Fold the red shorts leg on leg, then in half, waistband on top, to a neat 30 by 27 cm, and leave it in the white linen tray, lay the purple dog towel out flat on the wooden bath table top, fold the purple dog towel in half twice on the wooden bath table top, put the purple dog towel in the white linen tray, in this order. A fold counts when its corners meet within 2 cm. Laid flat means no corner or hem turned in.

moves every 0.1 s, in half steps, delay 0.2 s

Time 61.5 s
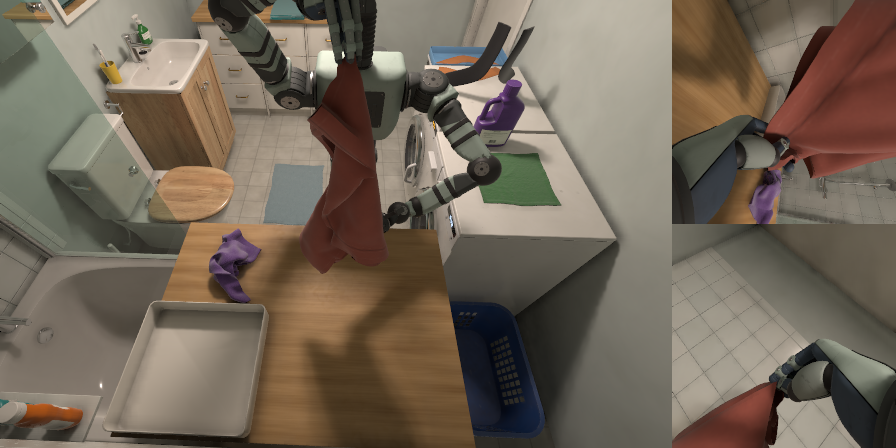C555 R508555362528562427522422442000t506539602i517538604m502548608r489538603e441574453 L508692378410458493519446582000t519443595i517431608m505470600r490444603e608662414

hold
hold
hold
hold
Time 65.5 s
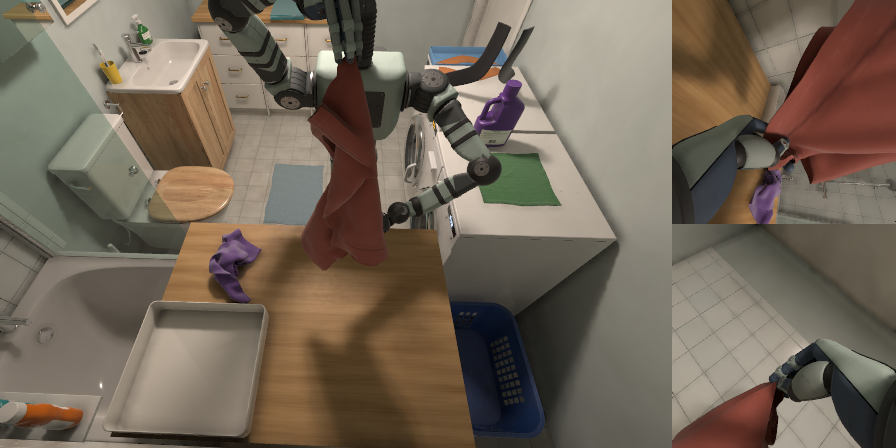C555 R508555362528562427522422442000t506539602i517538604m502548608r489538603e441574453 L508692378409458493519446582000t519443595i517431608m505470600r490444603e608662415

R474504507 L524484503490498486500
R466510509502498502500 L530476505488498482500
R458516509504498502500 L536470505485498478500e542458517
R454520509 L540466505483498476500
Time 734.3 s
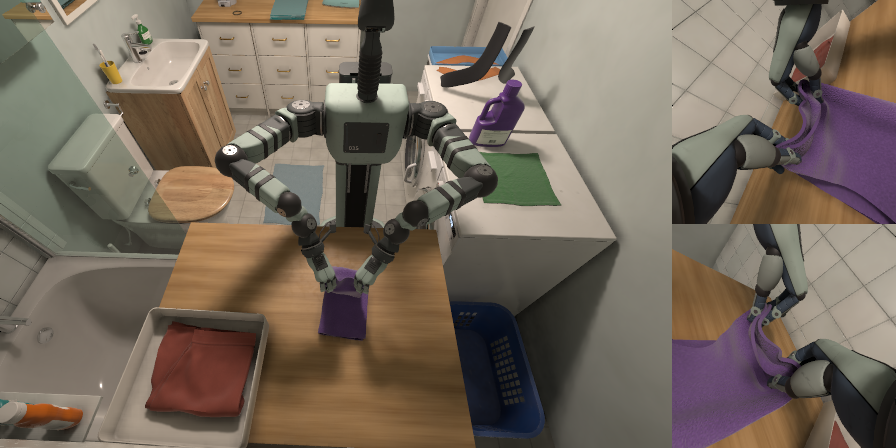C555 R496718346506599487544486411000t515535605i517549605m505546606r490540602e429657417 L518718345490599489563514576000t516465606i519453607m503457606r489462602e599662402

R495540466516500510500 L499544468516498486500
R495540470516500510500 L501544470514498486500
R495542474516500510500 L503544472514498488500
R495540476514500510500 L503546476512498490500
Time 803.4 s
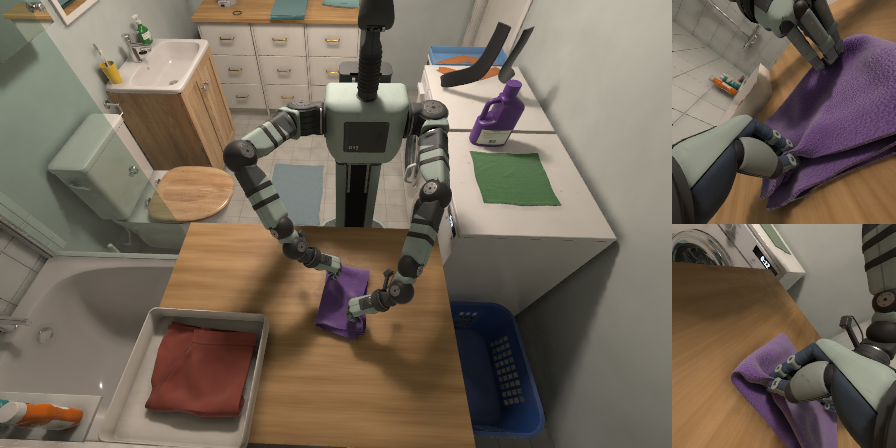C555 R498739370508600500600492495000t513531605i518542605m504541605r489538603e436649413 L515745338485599499598515512000t513469605i518456606m502456606r489461602e573674401

L498500504
L496498504
L496498504
L496500504
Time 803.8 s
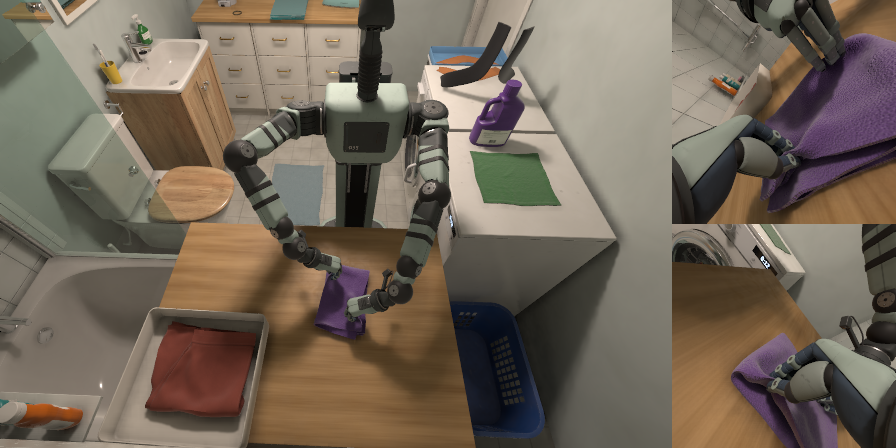C555 R499739370508600500600492495000t513531605i518542605m504541605r489538603e436649413 L514745338485599499598515512000t513468605i518456606m502456606r489462602e572675401

hold
L498498504
L498498504
L498500504
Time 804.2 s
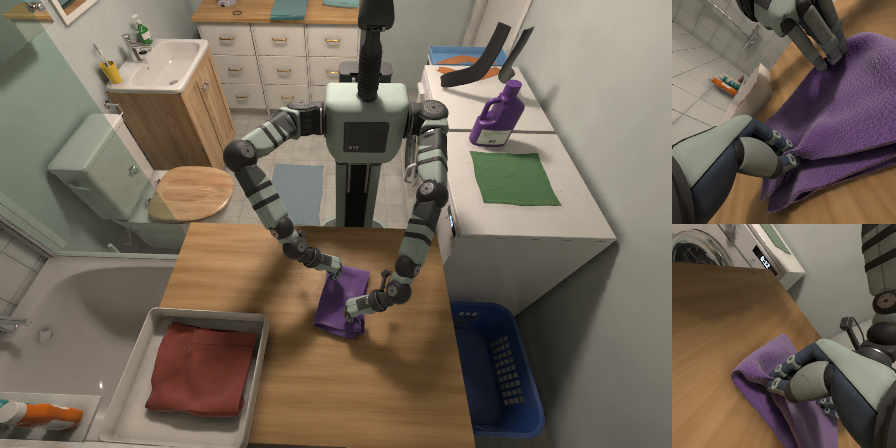C555 R498739370508600500600492495000t513531605i518542605m504541605r489538603e436649413 L513745338485599499598515512000t513468605i518456606m502456606r489462602e571675401

L498500504
hold
hold
hold
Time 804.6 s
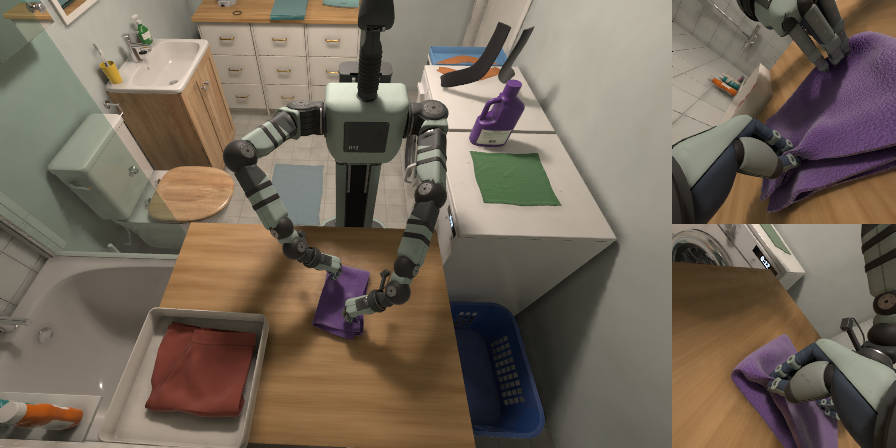C555 R498739370508600500600492495000t513531605i518542605m504541605r489538603e436649413 L512745338485599499598515511000t513468605i518456606m502456606r489462602e570676401

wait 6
L500498506
L500496506
L502492506
L502490506
L502488506
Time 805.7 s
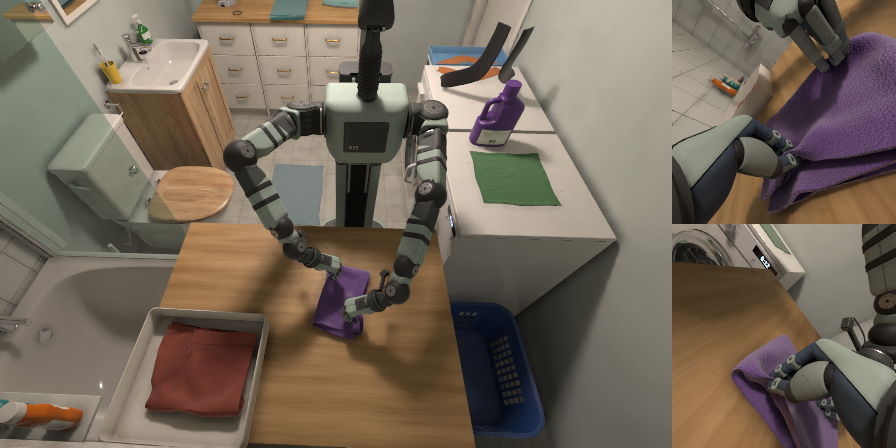C555 R498739370508600500600492495000t513531605i518542605m504541605r489538603e436649413 L512744338485599499598515511000t513468605i518456606m502456606r489462602e571675401

L504488506
Li497528484
L504494506
L506494506
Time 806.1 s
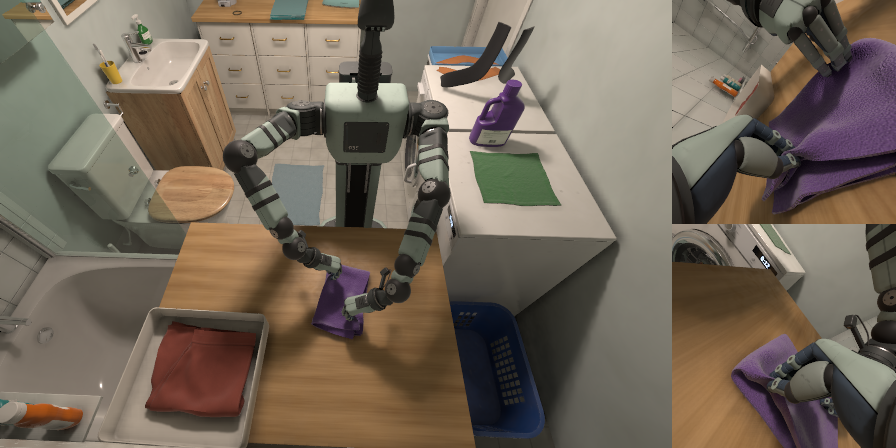C555 R498739370508600500600492495000t513531605i518542605m504541605r489538603e436649414 L513743338485599499598515511000t513468605i518456606m502457606r489462602e572673401

L510494508t507457470
L510494508m503515491
L510496508
L508498508
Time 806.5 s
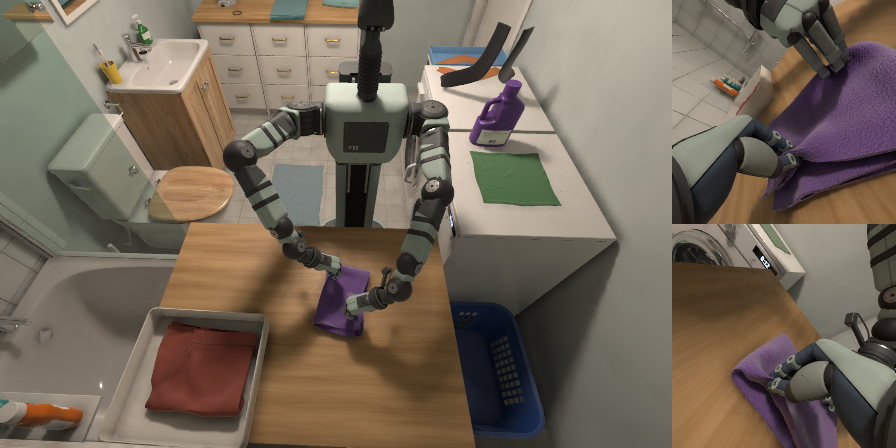C555 R498739370508600500600492495000t513531605i518542605m504541605r489538603e436649414 L514742339485599499598515512000t513468605i518456606m502457606r489462602e575671400

L506498506
L504498506
hold
hold
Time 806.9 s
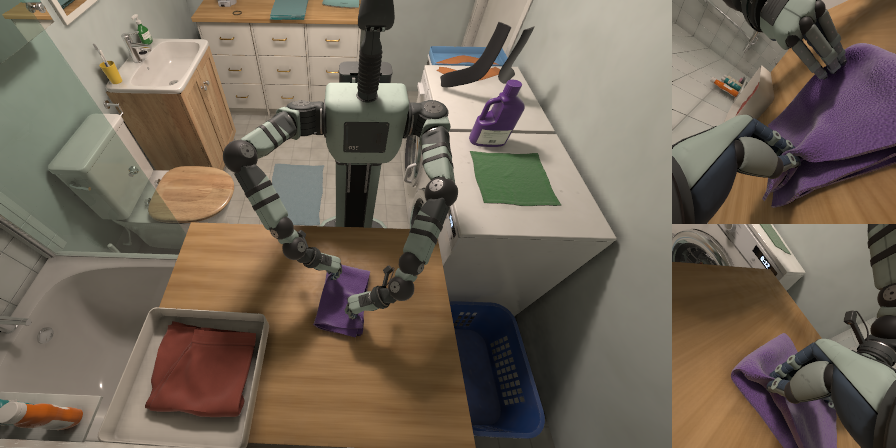C555 R498739370508600500600492495000t513531605i518542605m504541605r489538603e436649414 L515742340485599499598515512000t513468605i518456606m502457606r489462602e577670400

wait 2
R500500504
R500500506498502500500 L502498506
R500500508498504500500 L502498508
R500500508500504500500 L504498508
R500502508500504500500 L504498508
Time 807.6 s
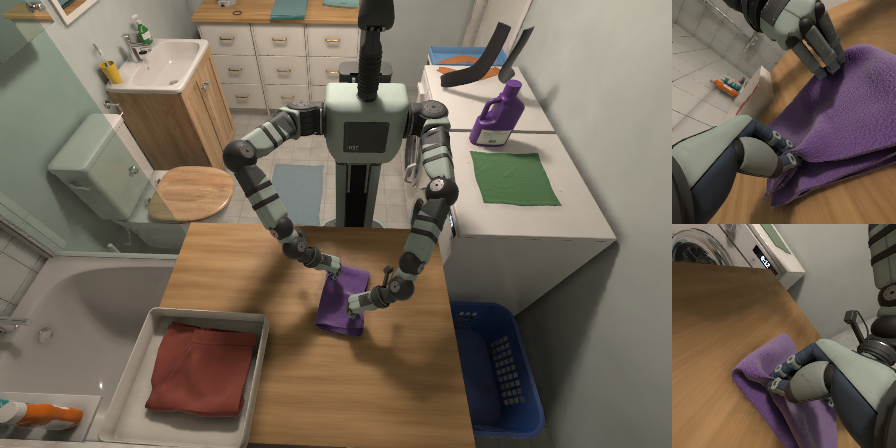C555 R498739371508600499599492494000t513531605i518542605m504541605r489538603e435649414 L515742340485599499598515512000t513468605i518456606m502457606r489462602e578670400

R500504508500506500500
R500502506 L502498506
R500500506500502500500
R502500504500502500500 L502498506
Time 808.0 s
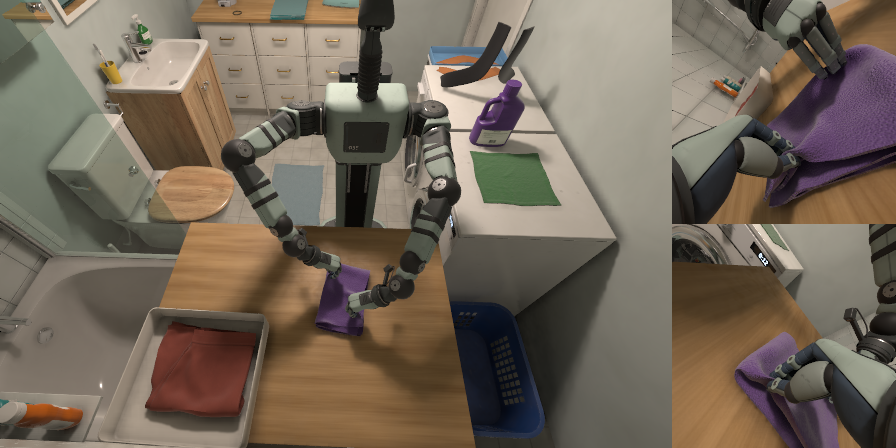C555 R498740372508600499599492490000t513531605i518542605m504542605r489538603e434649415 L515742341485599499598515512000t513468605i518456606m502457606r489462602e579670400

hold
R502498502
hold
hold
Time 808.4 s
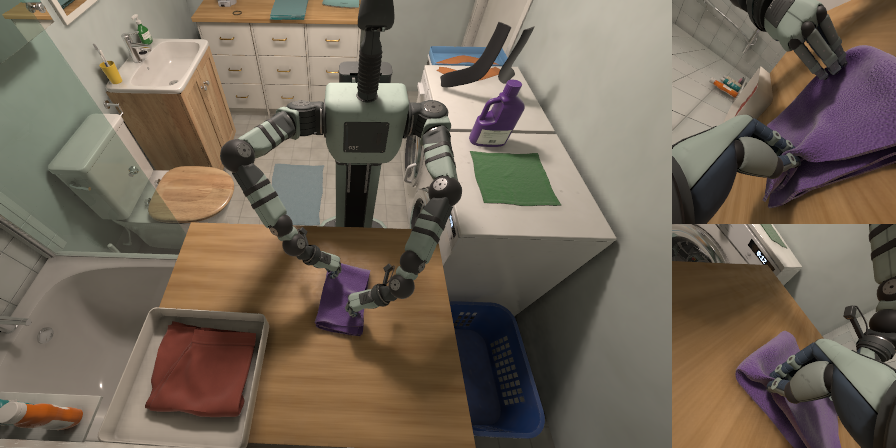C555 R498740372508600499599492489000t513531605i518542605m504542605r489538603e434649415 L515742341485599499598515512000t513468605i518456606m502457606r489462602e579669400

hold
hold
hold
R502498504
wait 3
Rt506539475i497477487m501491494r500503500 Lt506461475i497524487m502511493r500497501
Rt502517492i499498498m500507500r499514502 Lt502484493i499503498m501495499r499486502
Rt500486500i500526502m500526501r498529502 Lt500516500i500477501m500476500r498470501
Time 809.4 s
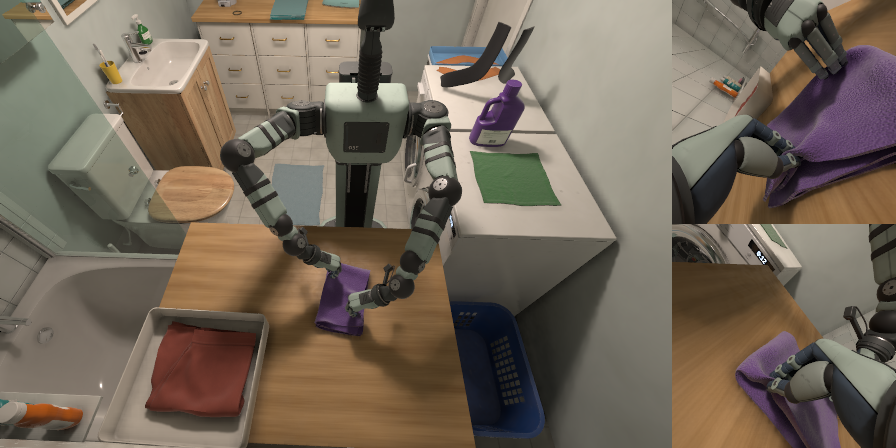C555 R498740372508600499599492489000t513531605i518542605m503541605r489539602e434649415 L515742341485599499598515512000t513468605i518456606m502457606r489461603e579669400

Rt500473500i500529500m501531501r500529500 Lt500528500i500468500m501472500r500472500
Rt500467500i499526498m502523500r501522498 Lt500534500i499471498m501474499
Rt500480500i500515498m501513499 Lt500520500i500486498m501487499r502490498
Rt500493499i500506499m501505499r501506499 Lt500506499i500497498m500496499r501494498
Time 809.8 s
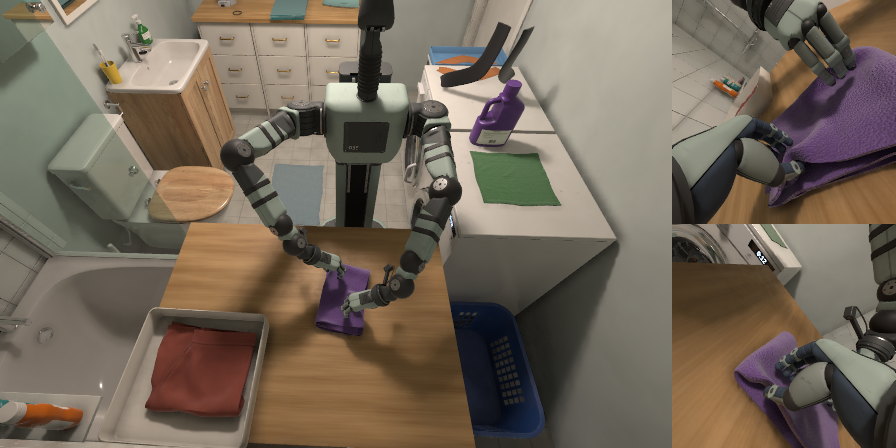C555 R498740372508600499599492489046t513511605i518569606m503570606r489569603e434649415 L515742341485599499598515512048t513490605i518428607m503430606r488432604e579669400

Rm500502500 Li500501500
Rt500501500
R500498502 Lr500499500
hold
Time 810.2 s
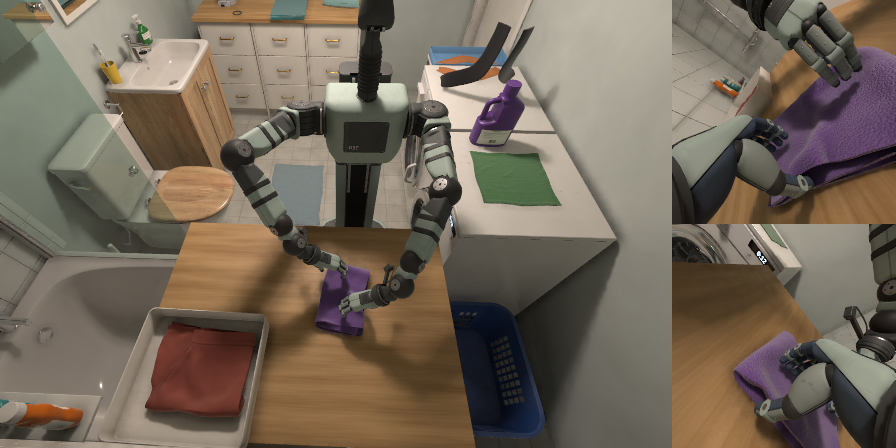C555 R498740372508600499599492489058t513504604i518575605m503575605r490575602e434649415 L515742341485599499598515512057t513496604i518425605m503425605r489426602e579669400

L502496504
R500498502 L504496504
hold
R500498502
hold
R500498502
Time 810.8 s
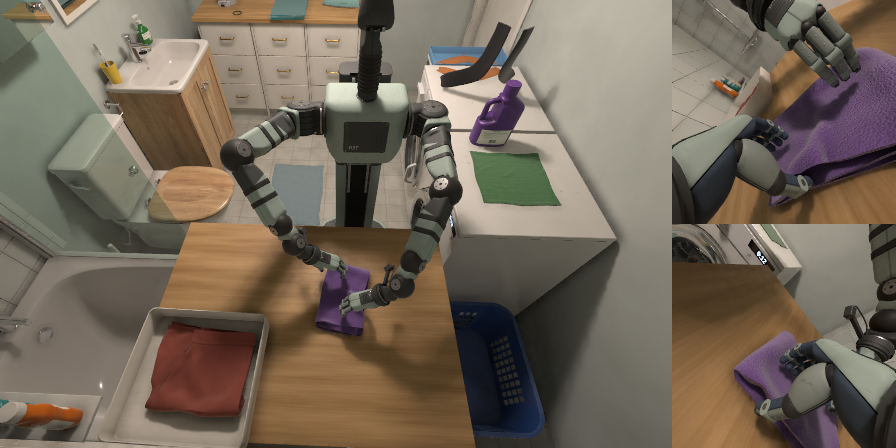C555 R498740372508600499599492489058t513504604i518575605m503574605r490575602e434649415 L516742341485599499598515512057t513496604i518425605m503425605r489426602e579669400

L504496504
R500498502
hold
R500498502
L502498502
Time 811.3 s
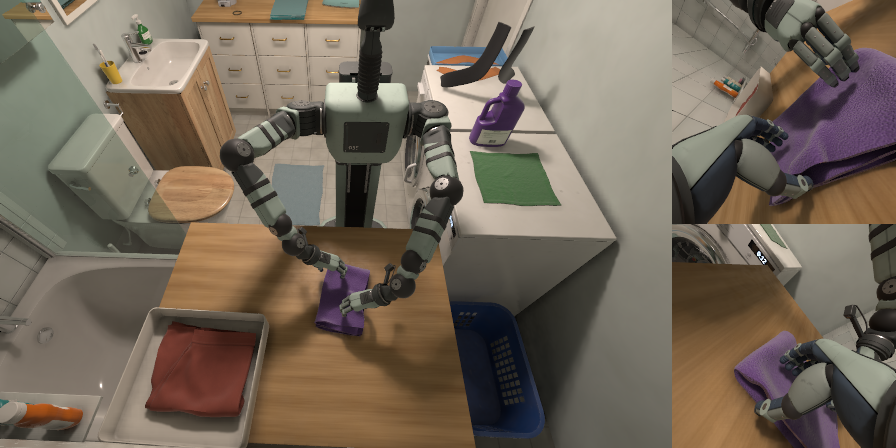C555 R498740372508600499599492489058t513504604i518575605m503574605r490575602e434649415 L516742341485599499598515512057t513496604i518425605m503425605r489426602e580669400

hold
R500498504 L502498504
hold
hold
hold
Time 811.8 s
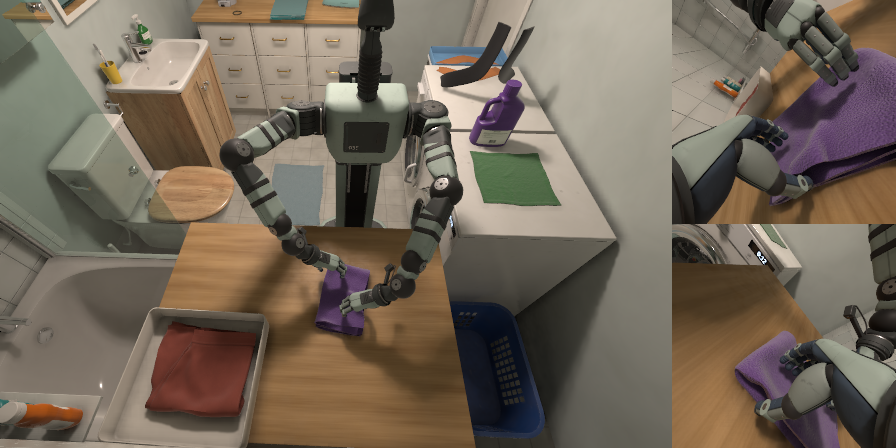C555 R497740373508600499599492489058t513504604i518575605m503574605r490575602e433649415 L516742341485599499598515512057t513496604i518425605m503425605r489426602e580669400

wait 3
R498492502e494506502 L504492504
R496486502e492504504 L508486504
R490480502500500498500e490494508 L512480504
R484476502500500496500 L518476503
R476476503498506494500 L524474503498494502500
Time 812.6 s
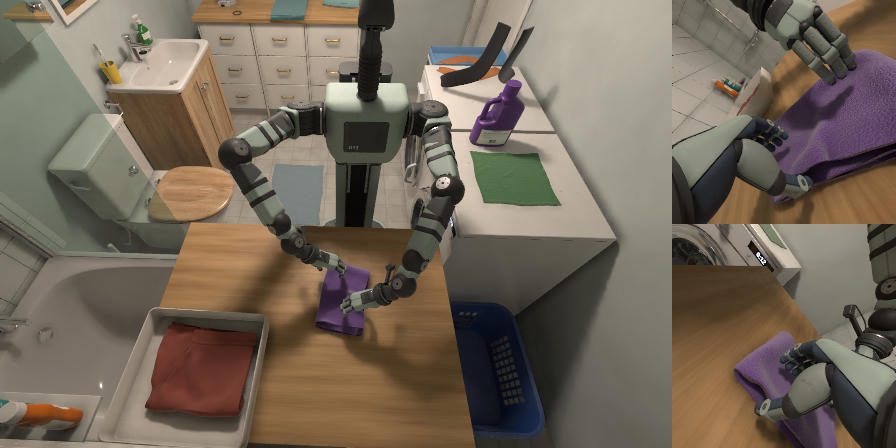C555 R497739372508600499599492489058t513504604i518575605m503574605r490575602e432649416 L517740341485599499598515512057t513496604i518425605m503425605r489426602e581668400

R470480501498512490500 L532476505498488504500e548490505
R464482499498514488500 L538478511498484506500e562492508
R462484495498514488500 L542482511498484506500e562496510
R462490493498514490500 L542486509498484506500
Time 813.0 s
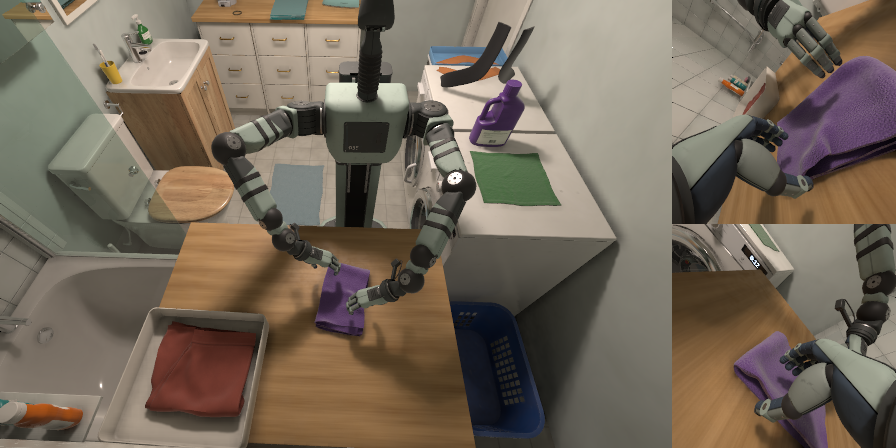C555 R491733372515599497598485484058t513504604i518575605m503574605r490575602e424648423 L523735341484599497597517518057t513496604i518425605m503425605r489426602e593663401

R464494491498516490500 L540492507498484506500
R466498489496518490500 L540496503498486508500
R468500487496520490500 L540498501496486510500
R468498485496520490500 L540498501494484510500
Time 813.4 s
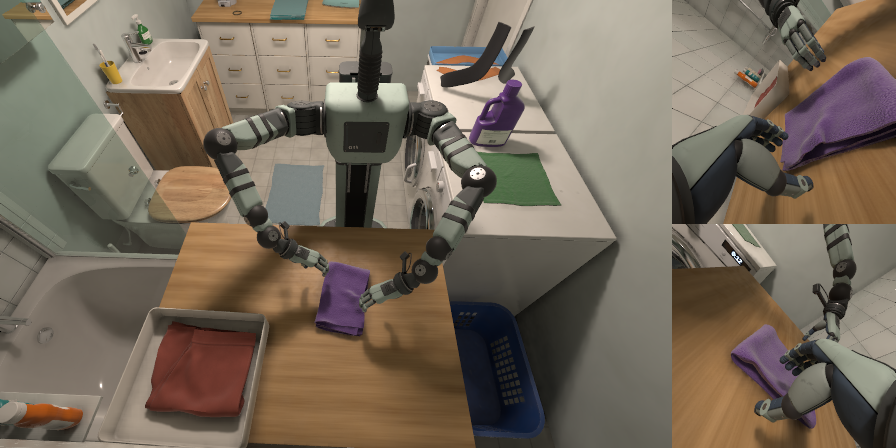C555 R483731370521598494594478474058t513504604i518575605m503574605r490575602e419650427 L530733343480598494594521528057t513496604i518425605m503425605r489426602e603663404

R469498481496520490500 L538498501494484512500
R471500479496522490500 L538500501496486512500
R473500477494522490500 L538500499496486510500
R475498477494518492500 L534500499496488510500
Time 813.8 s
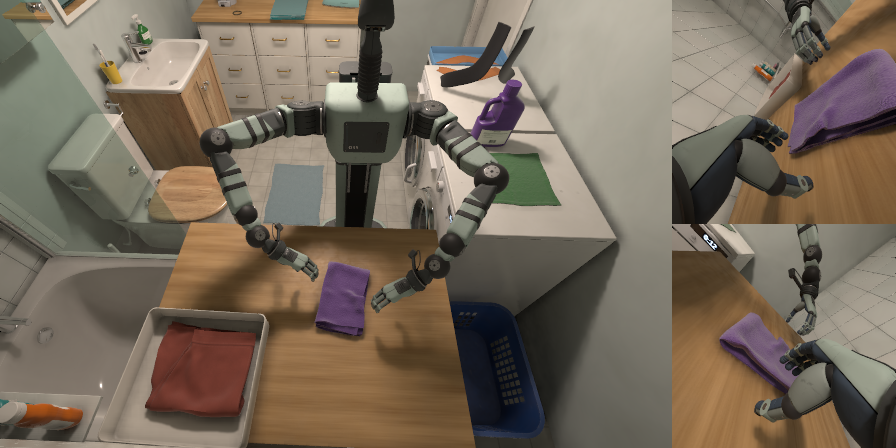C555 R475732366528595486586469459058t513504604i518575605m503574605r490575602e413655433 L540733342473595487587530539057t513496604i517425605m503425605r489426602e615665409

R479498479496516492500 L530500499496490508500
R485500482498512494500 L524498497496492506500
R490498488498508496500 L516498500498494504500
R496498496 L508500500498496502500
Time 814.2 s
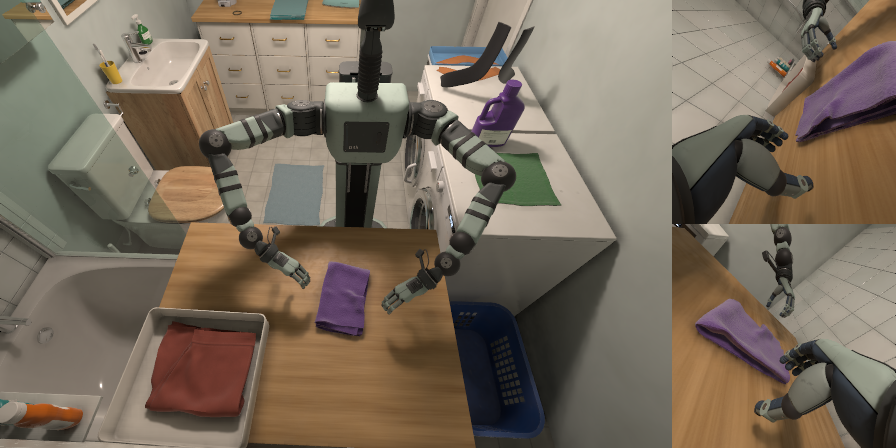C555 R470732360532593479578462449058t513504604i518575605m503574605r490575602e411658435 L547733341468593482581537546057t513496604i517425605m503425605r489426602e621668413

R500498500500502500500 L502500502
hold
hold
hold
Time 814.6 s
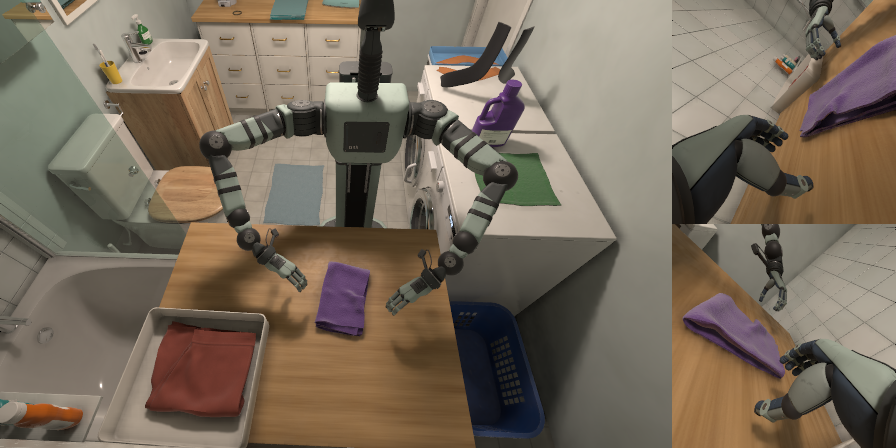C555 R469732359532592478576461447058t513504604i518575605m503574605r490575602e411658435 L548733341467592480579539547057t513496604i518425605m503425605r489426602e622668413

hold
L500498500
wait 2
L500500502
hold
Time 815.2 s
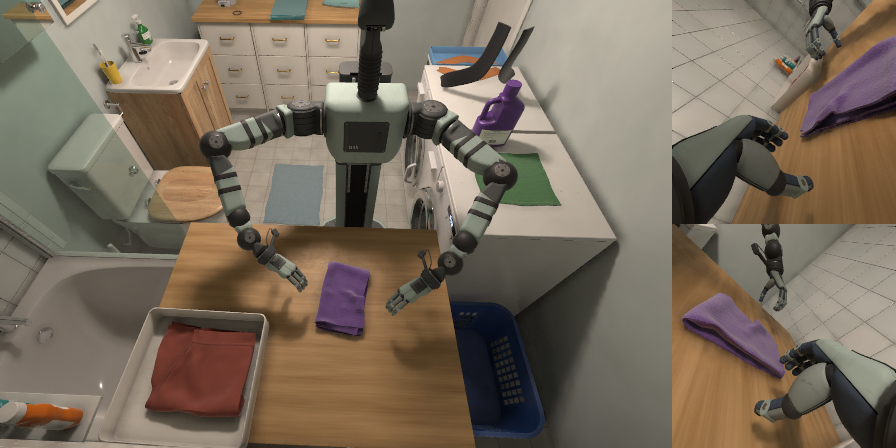C555 R469731359532592478576461448058t513504604i518575605m503574605r490575602e411658435 L548733341467592480579539547057t513496604i517425605m503425605r489426602e622668413

hold
R508500504500498502500t500497500i500503500m500503500r500504500
R516498506500496504500t500493500i500507500m500507500r500507500
R524498507502494506500t500490500i500510500m500510500r500510500
R532498509504492508500t500489499i500508500m500511500r500511500
R538498511504488508500t500492499i500508499m500509500
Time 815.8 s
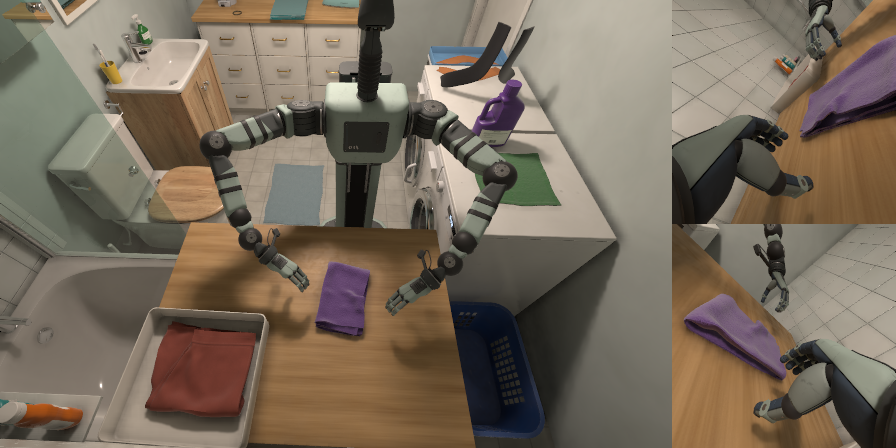C555 R471732359531593479577463449067t513500605i518579605m503579605r490580603e412657434 L548733341467592480579539547057t513496604i517425605m503425605r489426602e622668413

R542498511504488510500r500505499
R544498513506488510500
R544496513506488510500e525486473
R544496513504486512500t500499500e525492473
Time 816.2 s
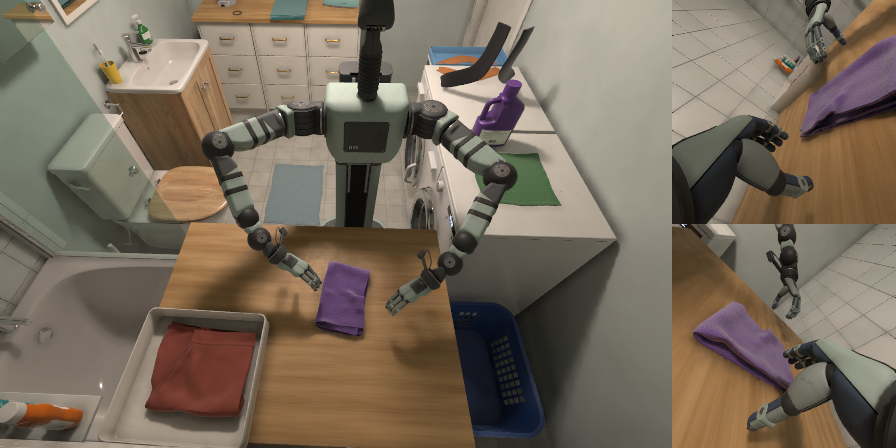C555 R480732361526595485584470454081t513490603i518589604m503589606r490589602e417653428 L548733341467592480579539547057t513496604i517425605m503425605r489426602e622668413

R544498515504486512500e529490471
R542500515506488510500e535484469
R542498513506488510500e537484469
R544500515504488510500
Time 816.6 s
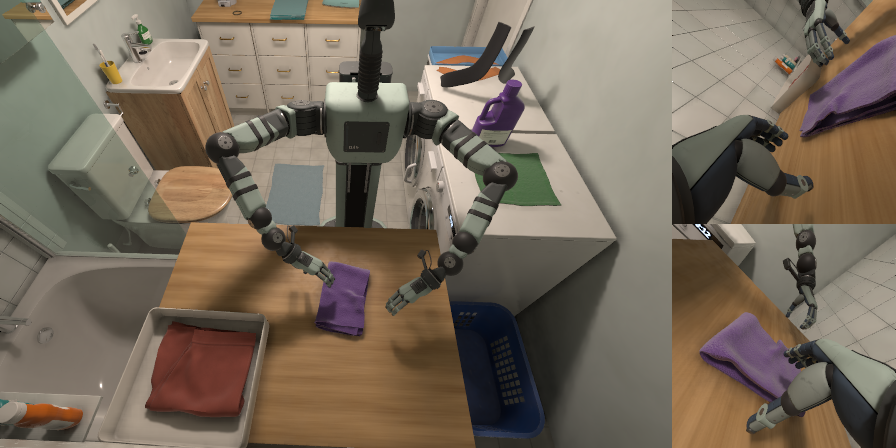C555 R489732364519598491590479462081t513489603i518589604m503589606r490590602e423650423 L548733341467592480579539547057t513496604i518425605m503425605r489426602e622668413

R547502517502488510500
R547506519502488512500
R549510517502490512500
R545516517502490510500
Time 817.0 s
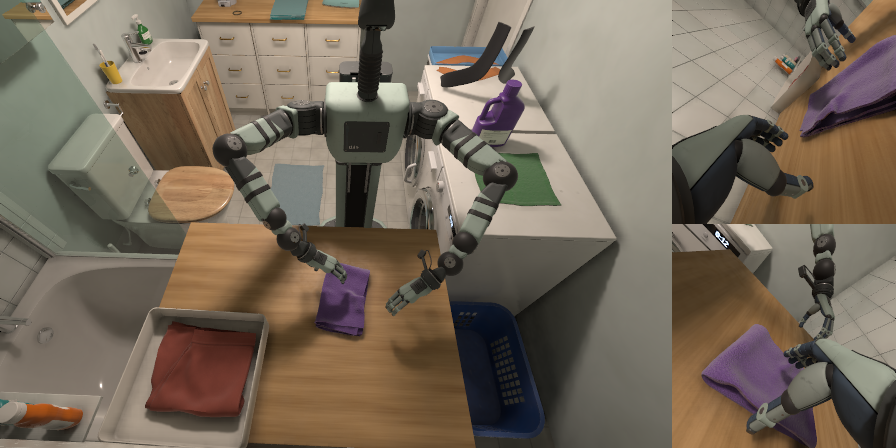C555 R499732367512599496595487470081t513489603i518589604m503589606r490590602e431647417 L548733341467592480579539547057t513496604i517425605m503425605r489426602e622668413

R539518517502488510500
R526520511502490510500
R516524510502492508500
R510528508
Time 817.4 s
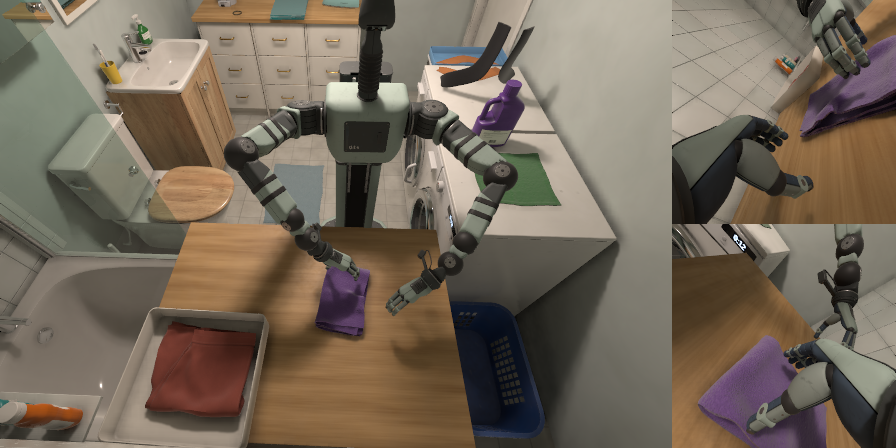C555 R508736370504600498597496478081t513489603i518589604m503590606r490590602e440646412 L548733341467592480579539547057t513496604i517425605m503425605r489426602e622668413

R504530506
R500524504
R498518504
R500510502
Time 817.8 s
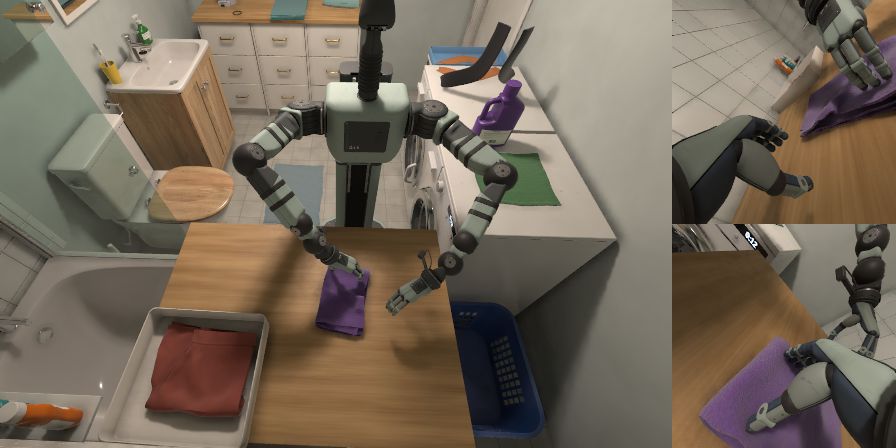C555 R510743371501600500598499481081t513489603i518589604m503590606r490590602e443650410 L548733341467592480579539547057t513496604i517425605m503425605r489426602e622668413

hold
hold
R498502504502500504500
R498504504502500506500 L498498502
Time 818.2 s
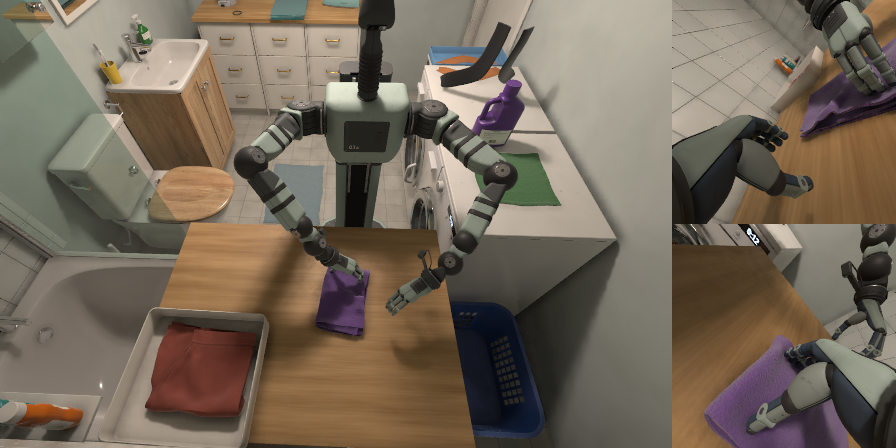C555 R510744371501600499598498480081t513489603i517590604m503590605r490590602e443651409 L548733341467592480579539547057t513496604i517425605m503425605r489426602e622668413

hold
hold
R498502508i501499501m500499500
R498502512t501501501
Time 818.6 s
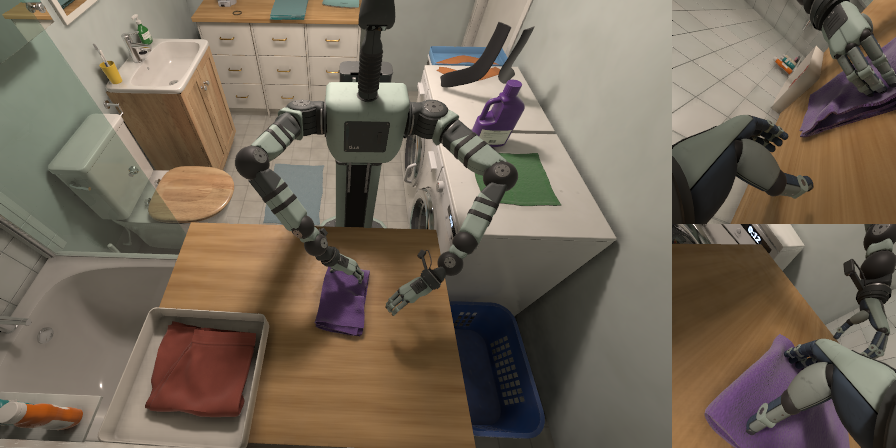C555 R510744371500600500598500480081t512489603i517590604m503590605r490590602e444650409 L548733341467592480579539547057t513496604i517425605m503425605r489426602e621668413

R499504518500498502500
R499504524
R497502528502496502500
R497502530
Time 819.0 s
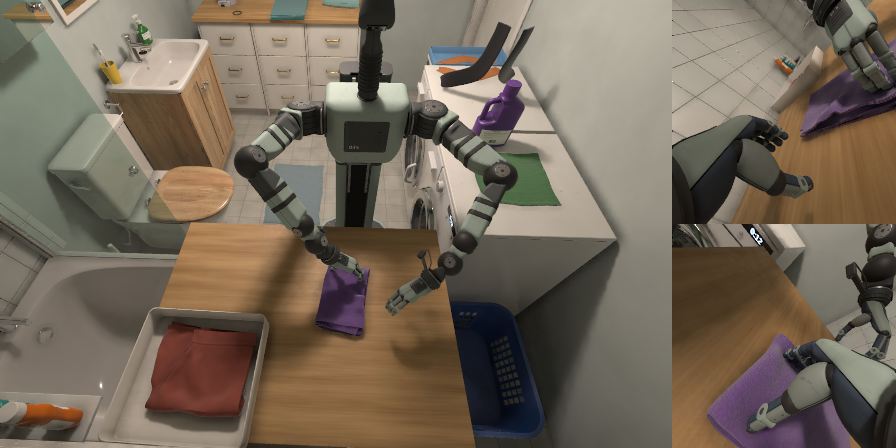C555 R510744374499600499598500481081t513490603i517587605m503590605r490590602e443650409 L548733341467592480579539547057t513496604i517425605m503425605r489426602e621668413

R497502530502496500500i501502499
R495502530e490504504
R495502530500496502500i501503499e490504504
R497502530
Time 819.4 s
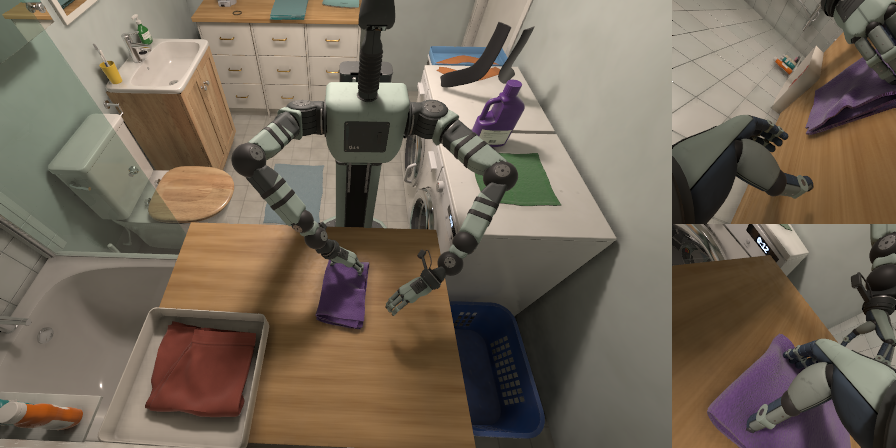C555 R510744380500600500599500483081t513490603i517587605m503590605r490590602e441649411 L548733341467592480579539547057t513496604i517425605m503425605r489426602e622668413

R497502530
R497502532502496500500t501499500i501502499
R495502530m501498501
R495502530500496502500
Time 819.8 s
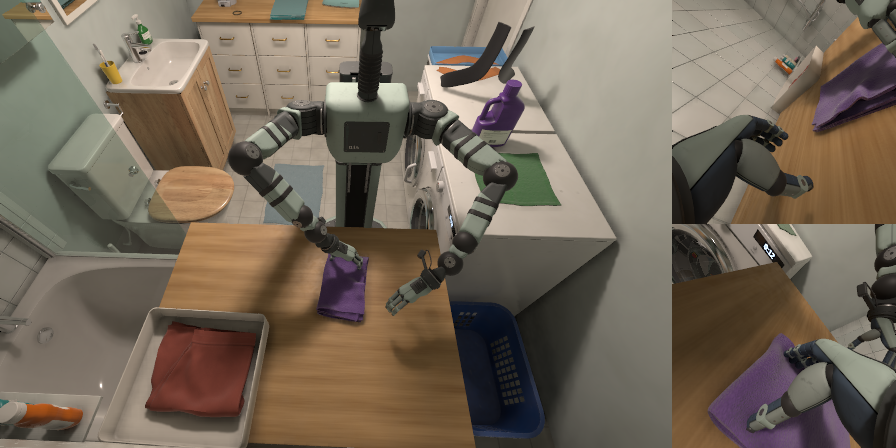C555 R510744385500600500599500485081t513490603i518589604m503590605r490590602e439649412 L548733341467592480579539547057t513496604i517425605m503425605r489426602e622668413

R495502530500496502500i501503499
R497502530500496502500
R497502530502496502500
R495502532502496500500i500502499
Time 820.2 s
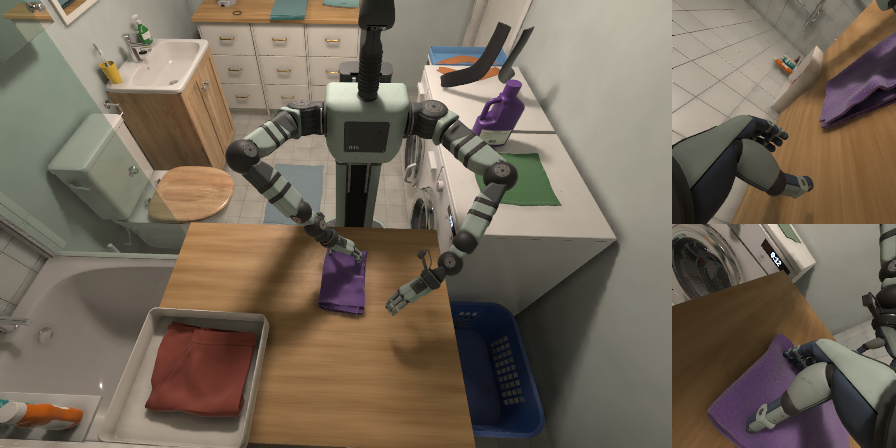C555 R509744390499600499599500487081t513489603i518589604m503590605r490590602e438648413 L548733341467592480579539547057t513496604i517425605m503425605r489426602e622668413

R495502530500496500500m501498500
R495502530500496502500
R495502530502496502500i500501499
R495502530502496502500t500501500
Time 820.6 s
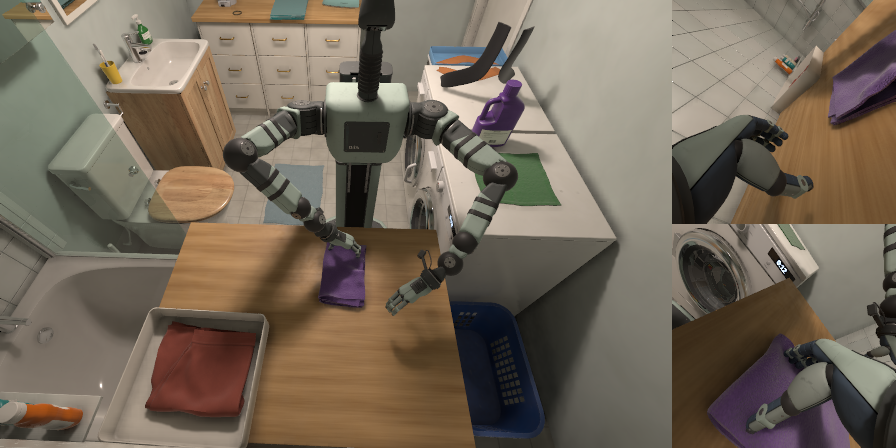C555 R508744396500600499600500490081t513489603i518589604m503590605r490590602e436647414 L548733341467592480579539547057t513496604i517425605m503425605r489426602e621668413

R495502530500496502500t500501500
R495502530500496500500t500501500
R495502528500496500500t500499500i500503499
R495502524502496502500
